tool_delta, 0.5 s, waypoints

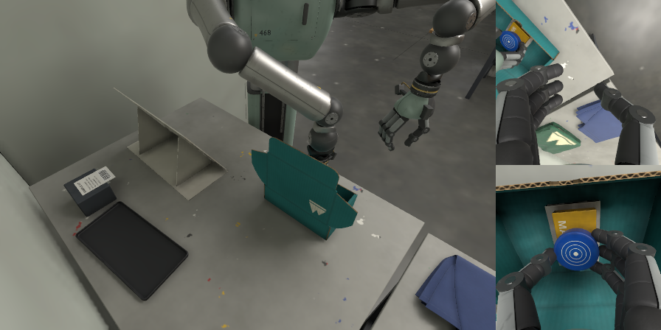R 186 725 587, -1 100 -1, 74 0 -68, 52, tips 0 -37 145, 23 25 147, 0 32 146, -23 20 146. L 411 527 609, -8 99 -9, 100 8 5, 40, tips 0 30 145, 23 -28 146, 0 -28 146, -23 -28 146. Base. Camera 1583, -2 71 71, 100 3 0

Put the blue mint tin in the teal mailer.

R500500503500500500485t500516497i500490498m500493499r500494498 L500500500500500500501t500500500i500500500m500499500r500500500 B500500500
